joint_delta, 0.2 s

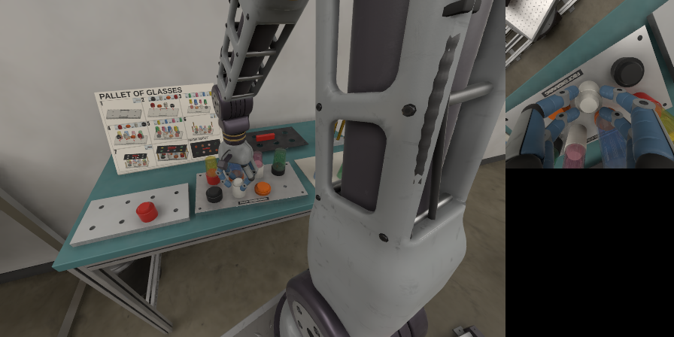R joints 4 10 129 0 42 -45, 685 -27 69, 0 0 -100, 75 66 0, 29, tips 20 -23 145, 18 22 146, -18 22 145, -18 -24 145. Torso joints 369. Base. Camera 300 146 467, 66 -39 -64, -51 -86 0

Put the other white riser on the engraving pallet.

R474474473500552526527t499486501i500514501m500514501r500487501 B500500500
